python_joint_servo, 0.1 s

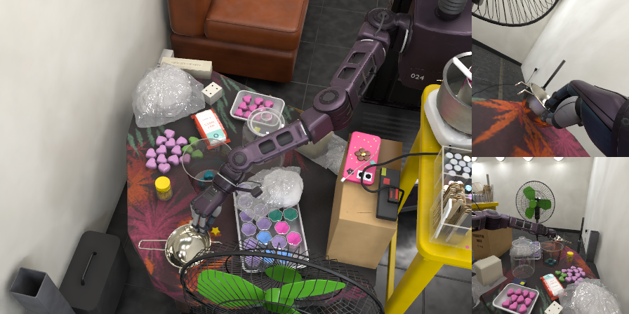R joints 89 12 112 49 -39 -30 -69, 672 -518 477, 43 -13 -90, 74 -53 43, 0, tips 13 32 105, 20 45 105, 5 44 106, -9 36 47, -19 35 43. Torso joints 172. Camera 1277 -303 1719, -56 -12 -82, -22 98 0
arm.servo_j([1.550, 0.212, 1.960, 0.854, -0.679, -0.527, -1.201])
arm.gripper.move(0.000)
arm.move_thumb(0.013, 0.032, 0.105)
arm.move_index(0.020, 0.045, 0.105)
arm.move_middle(0.005, 0.044, 0.106)
arm.move_ring(-0.009, 0.036, 0.047)
arm.move_little(-0.019, 0.035, 0.043)
torso.move(0.172)

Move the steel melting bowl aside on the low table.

arm.servo_j([1.454, 0.238, 1.921, 0.692, -0.631, -0.327, -1.216])
arm.move_thumb(0.014, 0.041, 0.102)
arm.move_index(0.018, 0.038, 0.103)
arm.move_middle(0.005, 0.040, 0.103)
arm.move_little(-0.018, 0.035, 0.043)
